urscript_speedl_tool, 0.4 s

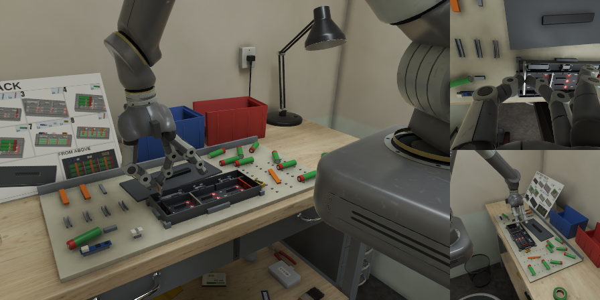R -153 344 657, 6 100 7, 84 -9 53, 0, tips 0 -13 176, 30 108 170, 0 10 179, -30 103 172. Base. Camera 436, 0 39 92, 100 -1 0

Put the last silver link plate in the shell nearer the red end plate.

speedl(in_tool([-0.058, 0.221, 0.040, -0.05, 0.04, 0.00]), a=5)
rq_move(255)
set_thumb([0.000, 0.000, 0.000])
set_index([0.000, 0.000, 0.000])
set_middle([0.000, 0.000, 0.000])
set_ring([0.000, 0.000, 0.000])
set_base([0.000, 0.000, 0.000])
